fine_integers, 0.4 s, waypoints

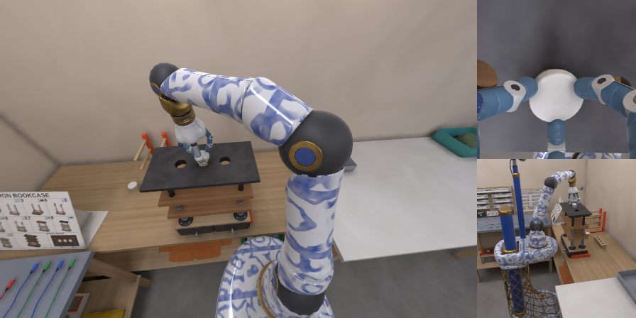R 430 233 1226, 11 -11 -99, -34 -94 7, 39, tips 0 -27 145, 22 13 145, -26 15 146. Base. Head -6 46. Camera 20 143 1607, 69 -7 -72, -10 -100 0
42962,23289,122599,29999,-5275,1984,3915,0,-2739,14492,2223,1315,14545,-2556,1478,14583,0,0,0,-1000,7975

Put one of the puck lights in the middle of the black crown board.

42906,23235,121671,30005,-5266,1994,2390,-100,256,12892,-1021,-612,12274,1344,-1222,11483,3,-13,0,-1006,7970
